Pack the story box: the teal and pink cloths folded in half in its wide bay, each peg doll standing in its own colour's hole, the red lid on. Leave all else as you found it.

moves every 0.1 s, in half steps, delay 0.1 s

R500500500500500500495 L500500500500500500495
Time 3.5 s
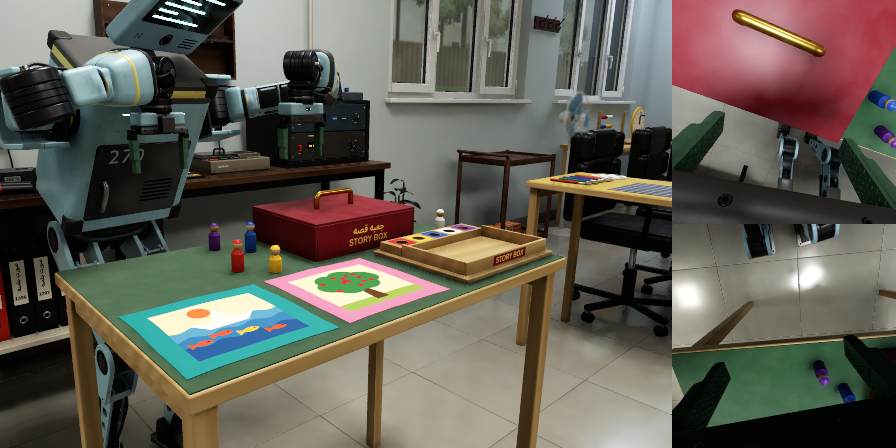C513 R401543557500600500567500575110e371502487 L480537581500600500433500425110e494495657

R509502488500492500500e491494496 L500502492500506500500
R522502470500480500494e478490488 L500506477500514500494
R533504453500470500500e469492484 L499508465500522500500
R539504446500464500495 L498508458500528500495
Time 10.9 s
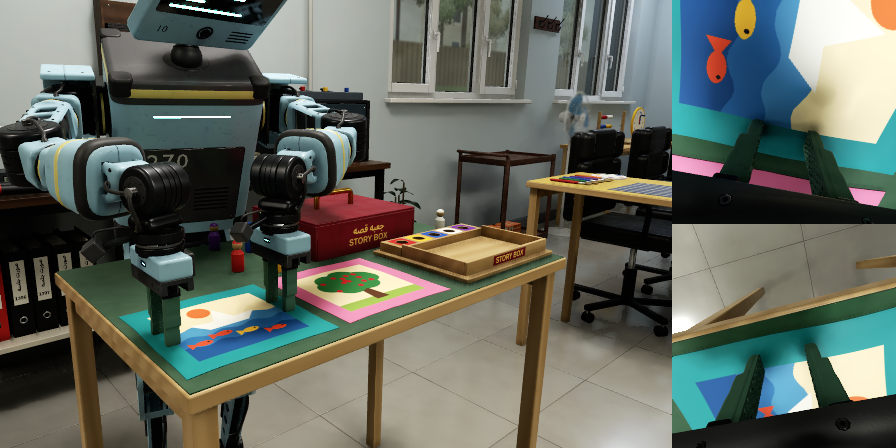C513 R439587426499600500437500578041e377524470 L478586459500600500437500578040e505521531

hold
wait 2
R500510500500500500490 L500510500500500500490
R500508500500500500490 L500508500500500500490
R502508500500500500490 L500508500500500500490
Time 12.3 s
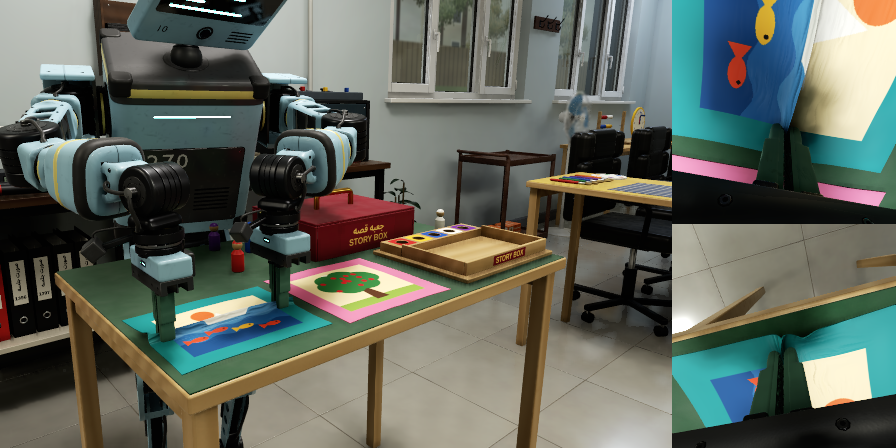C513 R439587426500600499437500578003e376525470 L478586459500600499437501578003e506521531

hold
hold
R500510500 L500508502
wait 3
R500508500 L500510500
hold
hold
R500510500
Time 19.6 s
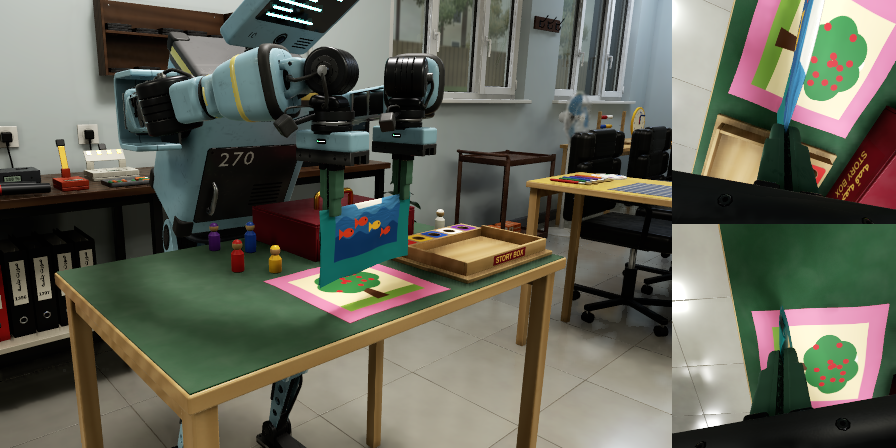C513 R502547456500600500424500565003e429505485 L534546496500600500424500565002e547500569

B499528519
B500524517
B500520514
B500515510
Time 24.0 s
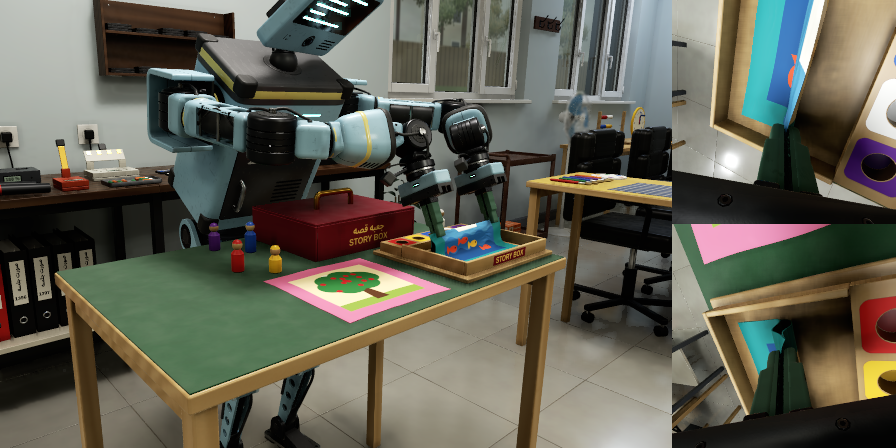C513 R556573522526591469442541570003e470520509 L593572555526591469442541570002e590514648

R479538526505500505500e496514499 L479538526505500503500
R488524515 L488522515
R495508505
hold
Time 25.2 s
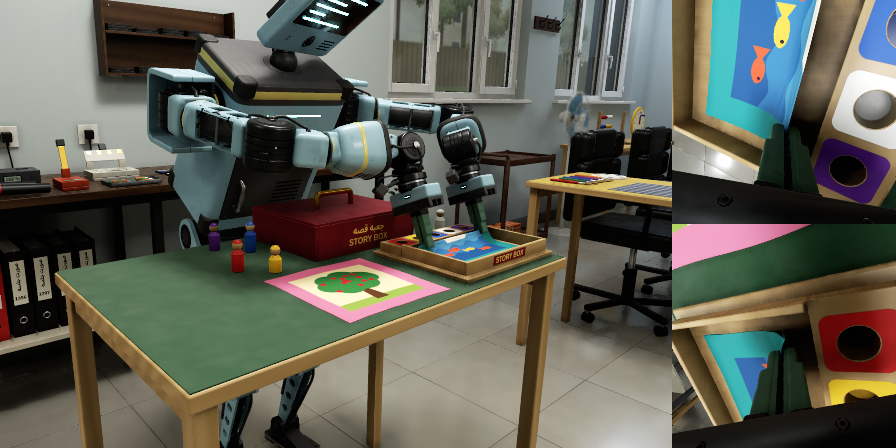C513 R552580526524593471440537571003e469523509 L590579559524593471441538571002e590517651

R500500500500500500512 L500500500500500500512
hold
hold
hold
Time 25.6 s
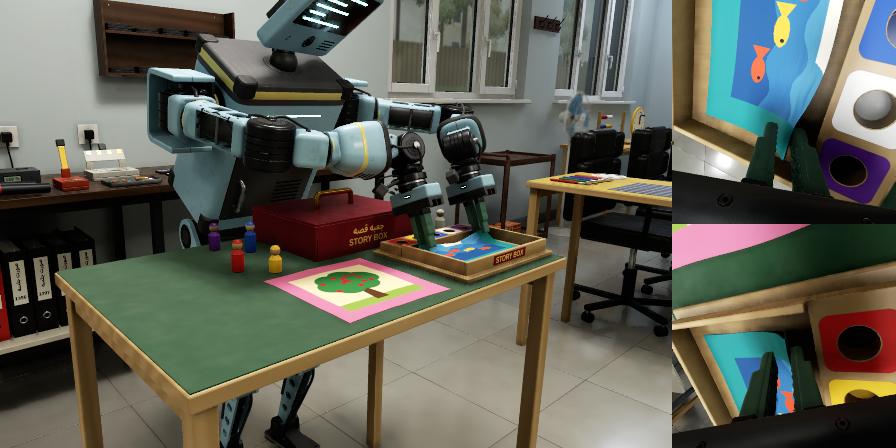C513 R552580526524593471440537571015e469523509 L590579559524593471441538571014e590517651

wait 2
R495466505505500503500 L495468505507500506500
R486434507512500509503 L486436507512500511503e502464490
R469426492515500512500 L468424490513500514500
R449442473515500512505 L450440469515500512504
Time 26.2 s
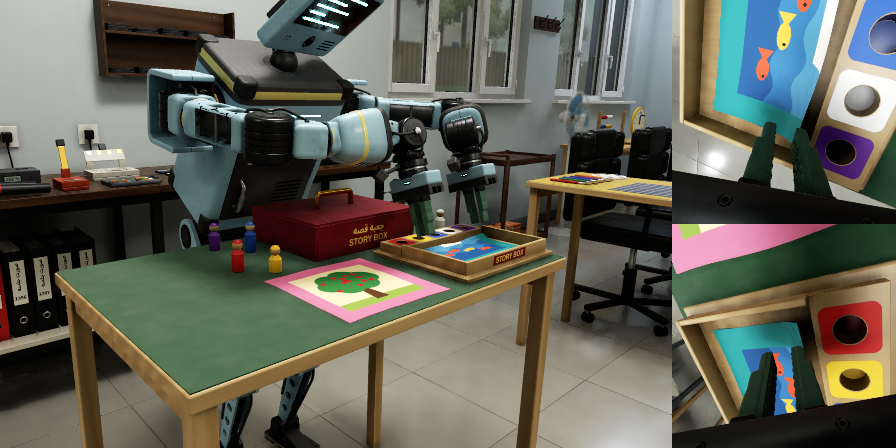C513 R550571527520595477439531573018e469520508 L588570560519595476439531573017e590513650

R435466446512500509500 L436466444514500510500
R426488432508500508503e431494447 L427490428510500509503
R424500425508500508500e424498450 L425500421509500506500
R424500425509500506504e421498453 L425500423507500506504
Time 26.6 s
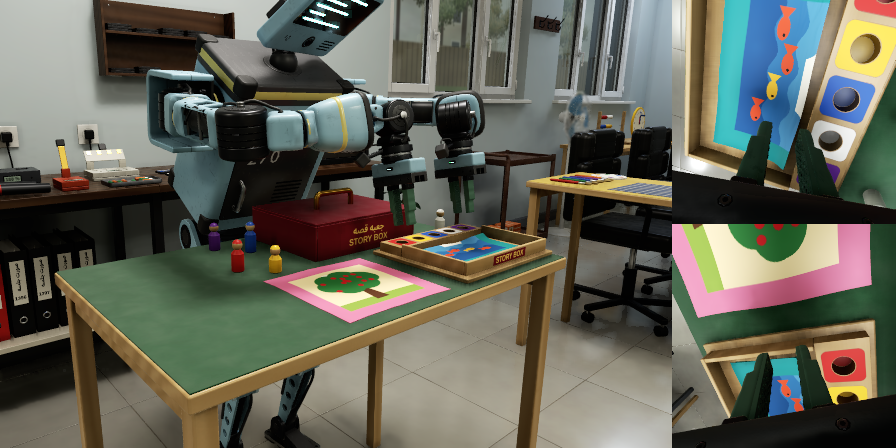C513 R536565515513598484437520575025e458517499 L574564548512598485437519575024e589510634

R424502425509502506500 L425500423507500506500
R424500425506502508503 L425500423507500506503e458496405
R424500425506500508500 L423500421507500506500e450494405
R424500425509500506504 L425500421507502506504e442498405
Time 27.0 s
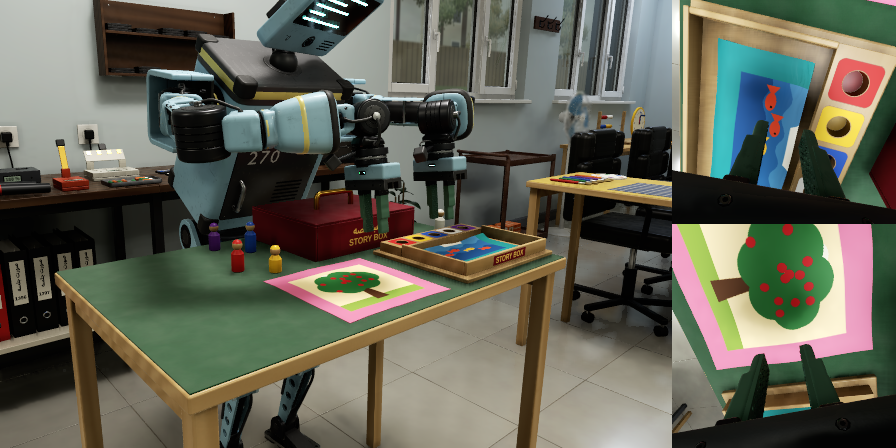C513 R519565499508599490437513577032e441517490 L557564531508599491436512576031e581509612

R422502425509500506500 L425502423509502506500e434504409
R424500425507500506503 L425500423506500508503e428502416
R424502427507500506500 L425502423506500508500
R427502428507502506500 L428502426507500506500
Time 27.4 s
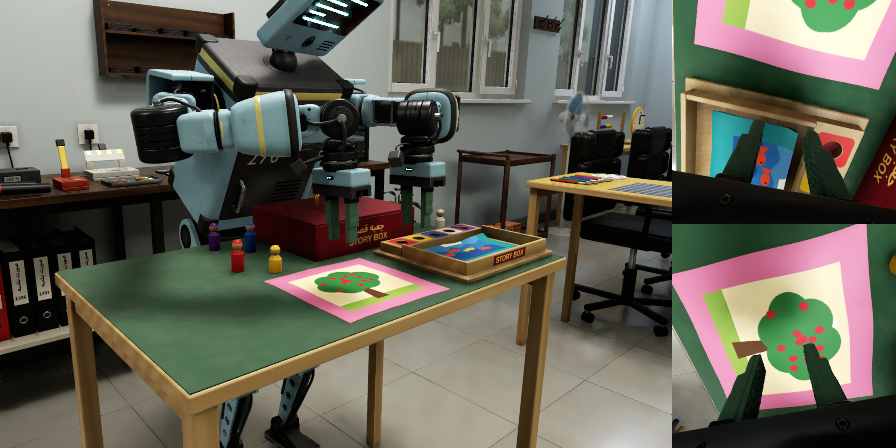C513 R503565483504600496437506577039e426517485 L541564514503600496436504577038e567509592

R441514442507502506500 L441514440505500503500
R460522461503500505500 L461524459501500502500
R482518481 L482520481
R495508495500500502503 L495506495500500500503
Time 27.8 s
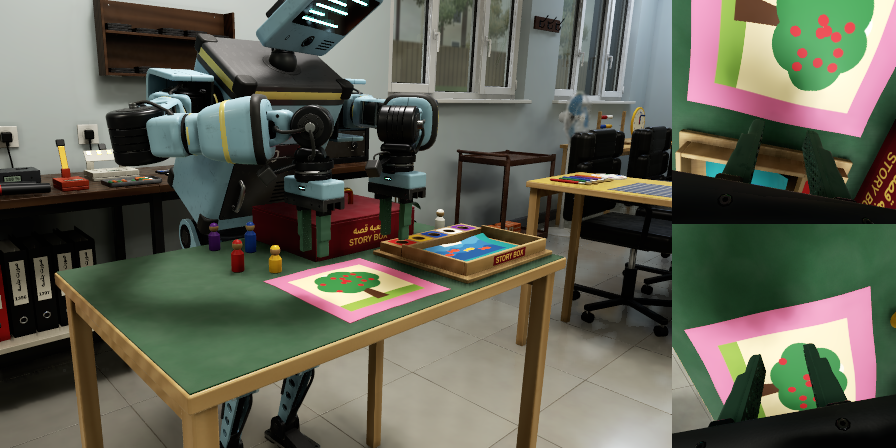C513 R491568472500600500437500577039e416517484 L529568503500600500436500577038e551512579

hold
hold
L502500499
hold
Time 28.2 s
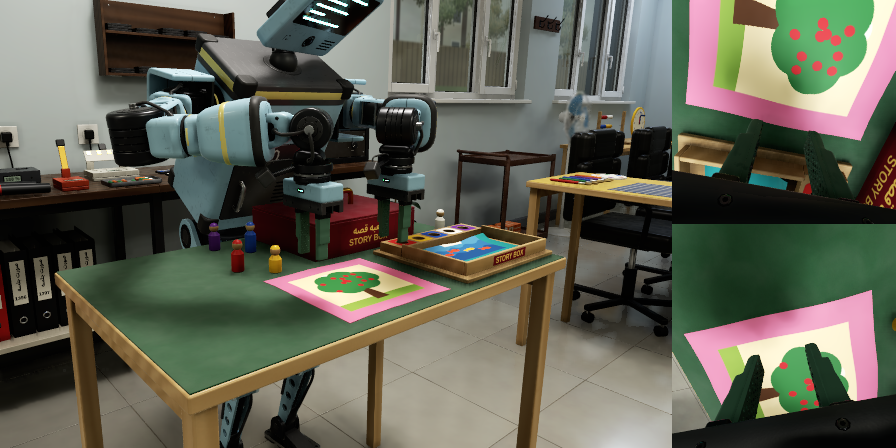C513 R491569472500600500437500578042e415518484 L529568503500600500436500577041e549512578

hold
hold
R503528497 L500528502
R503556495500498498500 L501558502
R503574495 L501574502500498500500
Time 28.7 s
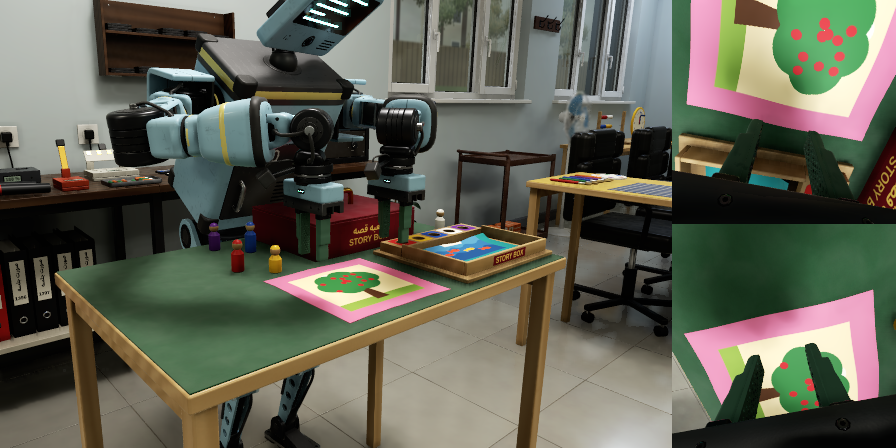C513 R491569471500600500437500578042e416519484 L530568503500600500436500577041e549513578

R501570494e503524503 L500570502e498530501
R500556498500498500500 L500556502
R500534500 L500536502
R502516500 L500518500
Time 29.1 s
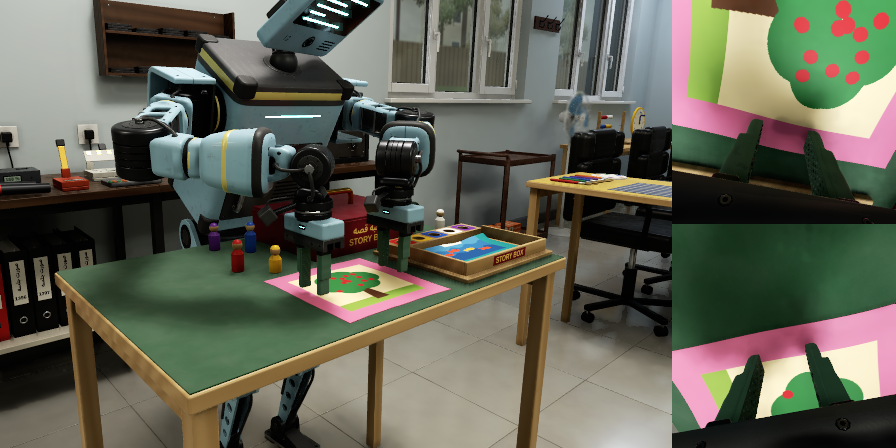C513 R492585470500600500436500577042e416524485 L530584503500600500436500577041e549520578

hold
R500502500500500500497 L500504500500500500497
R500502500500500500496
R500502500
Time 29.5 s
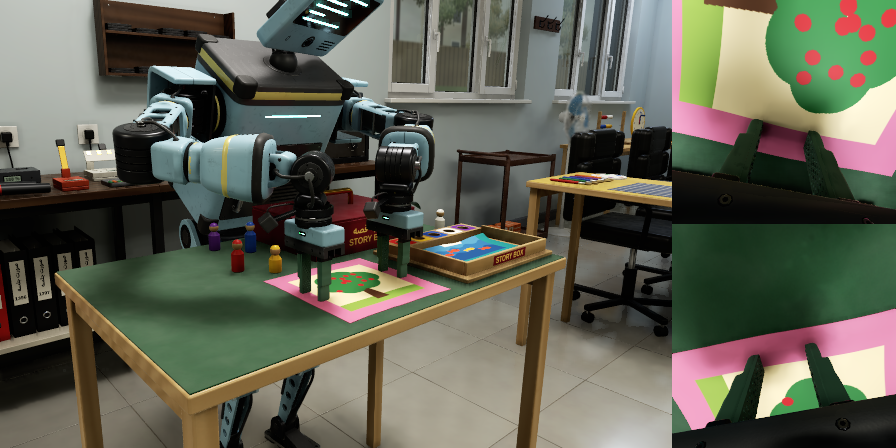C513 R492587470500600500435500576042e416525485 L530586503500600500436500577041e548521578

R500502500500500500503
hold
hold
hold
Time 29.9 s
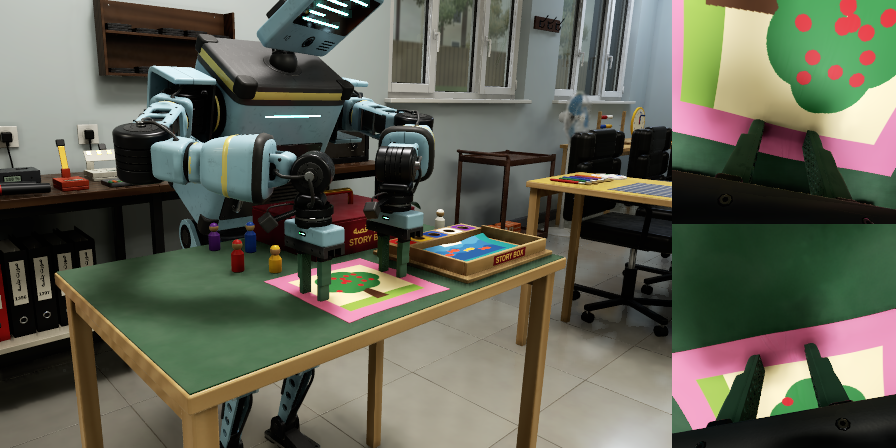C513 R492587470500600500435500576041e416525485 L530586503500600500436500577038e548521578

R500504500
hold
R500506500500500500490 L500506500500500502490
R500508500500500500490 L500508500500500502490
R500508498500500500490 L500508500500500500490
R500508498500500500490
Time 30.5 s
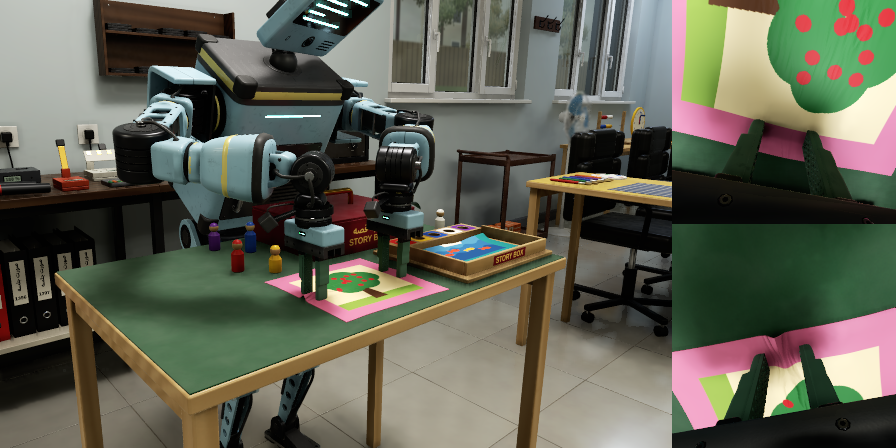C513 R492587471500600500435500576031e416525485 L530586503500600499436500577039e548522578

R500508498500500500490
R500508498500500500490 L500508500500500500490
R500508498500500500490 L500508500500500500490
R500508498500500500494 L502508500500500500490
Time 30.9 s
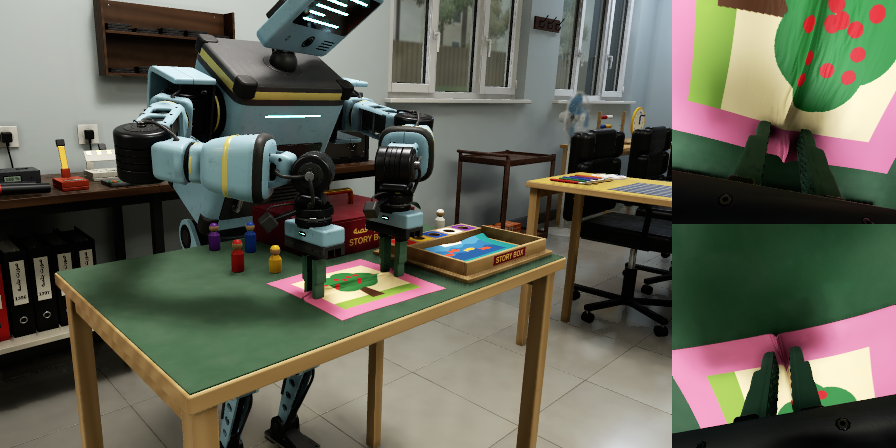C513 R492587471500600500435500576011e417525485 L529586504500600499436501577021e548522578

R500508498500500498494 L502508499500500502490
L502508499502500500491
L502508500502500500494
hold
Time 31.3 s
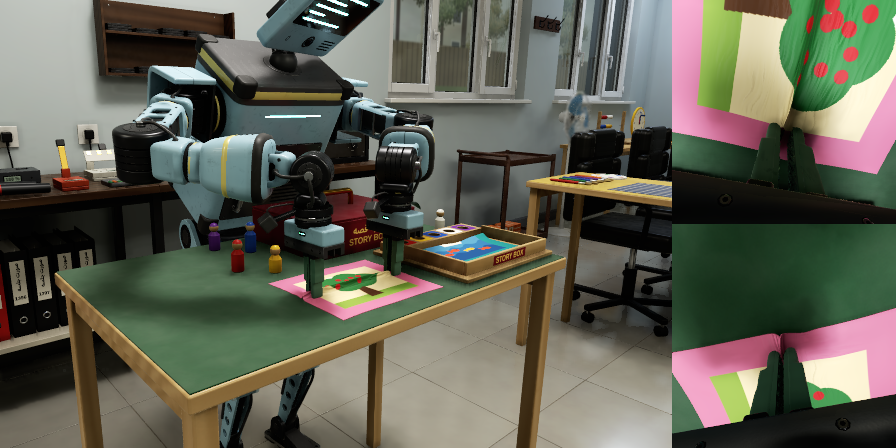C513 R492587470501600500435501576003e416525485 L529586503500600500436500577004e548522578

L502508500
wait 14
R500510500 L502510500
hold
R500508500 L502508500
hold
hold
hold
hold
hold
hold
R500510500
hold
R500508500
hold
hold
hold
hold
hold
R500510500
hold
R500508500
L502510500
hold
L502508500
hold
hold
R500474500 L502472500
R500438500501500502500 L502436500500498500500
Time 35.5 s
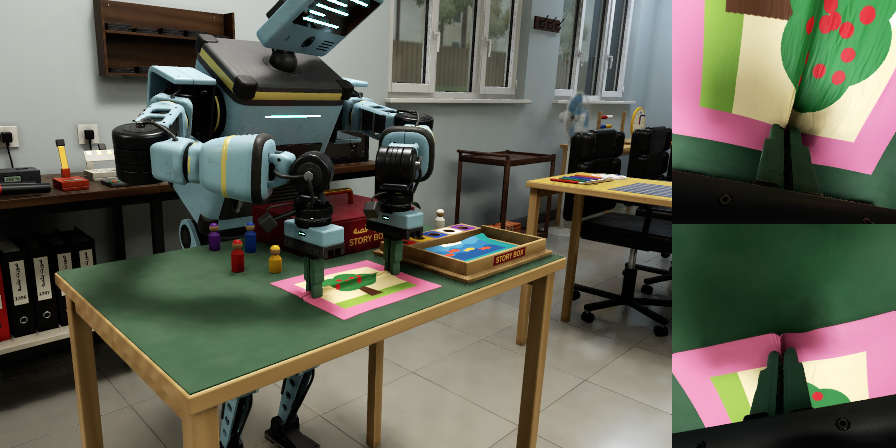C513 R492587470501600500435501576003e416525485 L529586503500600500436500577003e548522578

R500404498 L502404499
R498394501 L502396500
R498392500e501450494 L502390500e502438500
R504396501e509448496 L505394503e503438505
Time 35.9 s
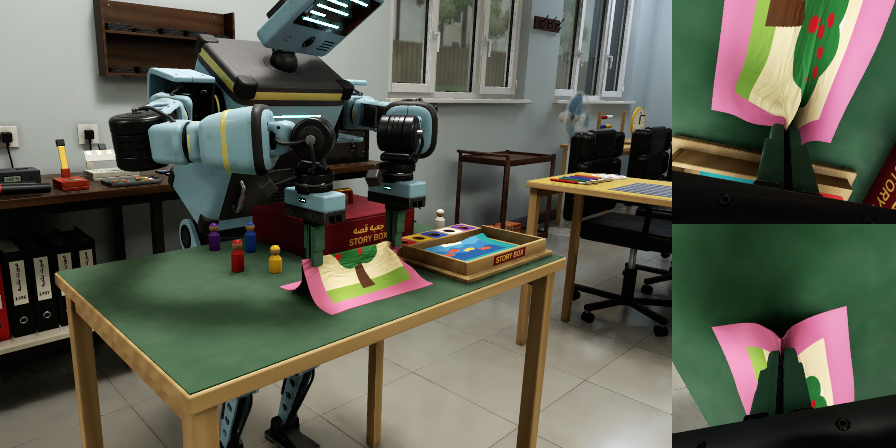C513 R492569471500600500435500576003e416519484 L530569503500600499435500576003e550513579

R526406511496500499500 L526406513497500497500e521446514
R550424523495500497500 L550424523495500495500e538458528
R576454534491500494500 L578454534492500492500e561474551
R591480540488500491500 L593482540488500491500
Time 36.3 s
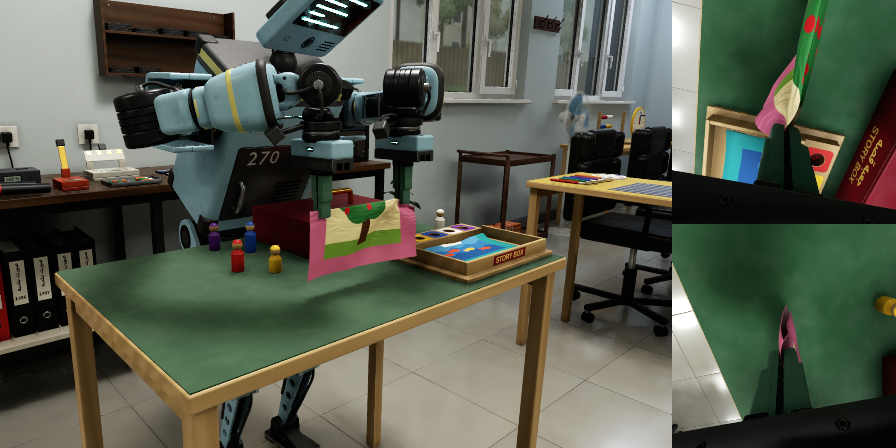C513 R497550473502600498436502576003e421509484 L535549506502600498435503576003e555502582

R598500545488500491500 L600502546488500491500
R600502546488500489500 L600502546488500491500
R600502544488500489500 L600502546488500489500e560502571
R598502544486500488500e577492530 L598502544488500489500e552498571
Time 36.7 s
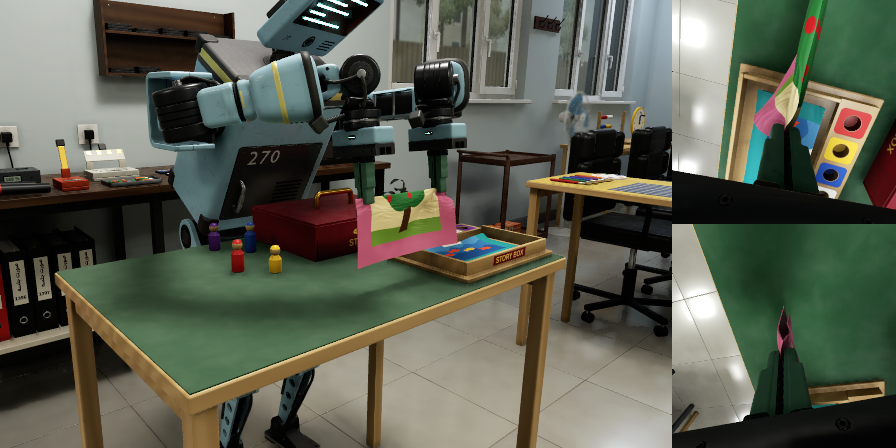C513 R517547482509599490436513576003e437508488 L556546515509599488436515575003e570501596

R598502545486500490500e577490536 L600500544488500489500e547500574
R598500545486500488500e578492542 L600500546488500489500e545504573
R600502544488500489500e578496549 L600502546488500489500e539508574
R600500544488500489500e577494555 L598500544488500489500e531508572
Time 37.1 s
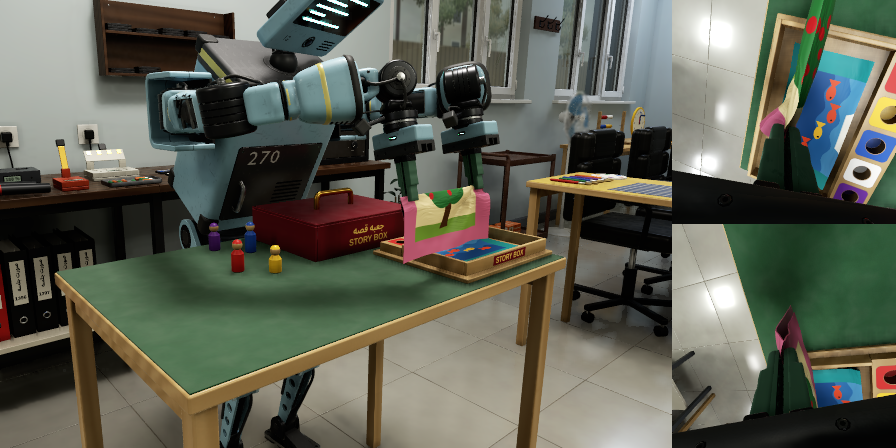C513 R539547492516597480438525574003e454506496 L577546525517596480438527574003e581501612

R598500544486500488500e577494561 L598502545488500489500e527510571
R596498543486502488500e574494568 L596500545488500491500e524508570
R583500538490502491500 L585500538490500491500
R567500529492500492500 L567500529492500492500
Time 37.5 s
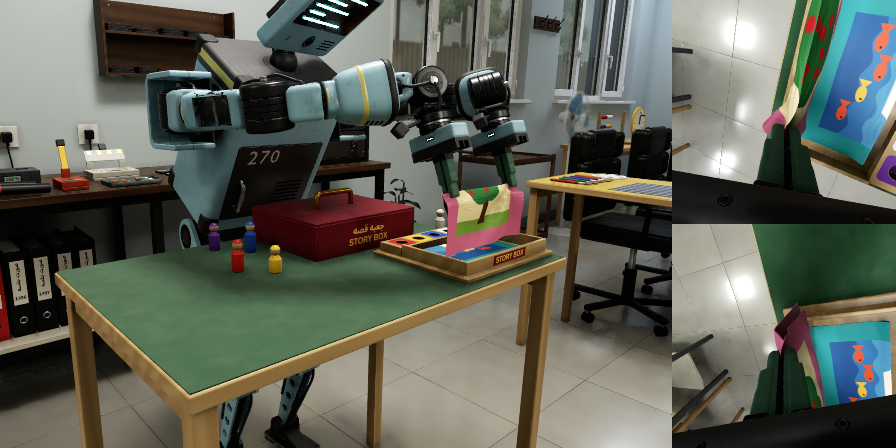C513 R560547501523593472440537571003e471505509 L598546534524593471440538571003e587503628

R536500513 L537500516
R512500503
hold
hold
